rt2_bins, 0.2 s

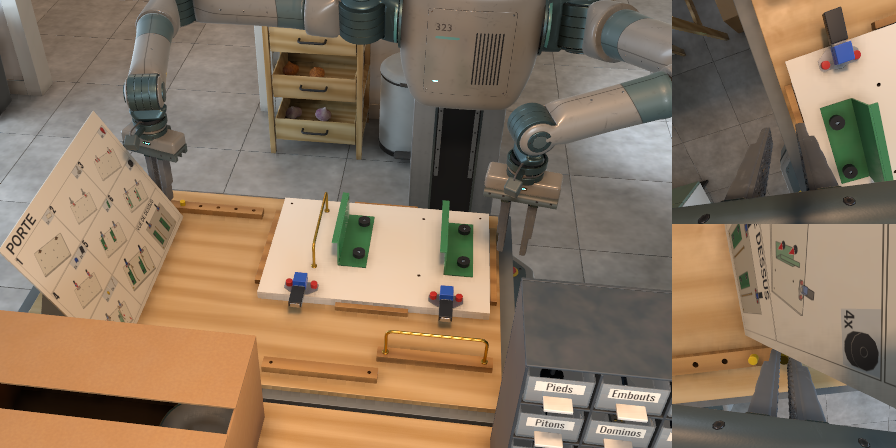R 400 -639 850, 0 0 -100, -27 -96 0, 10. L 565 99 930, 0 0 -100, -18 -98 0, 30. Base. Camera 1725 -68 1935, -76 -11 -65, -13 99 -1

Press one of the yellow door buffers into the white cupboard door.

0 126 141 140 128 128 128 255 128 128 128 128 128 128 195 128 128 128
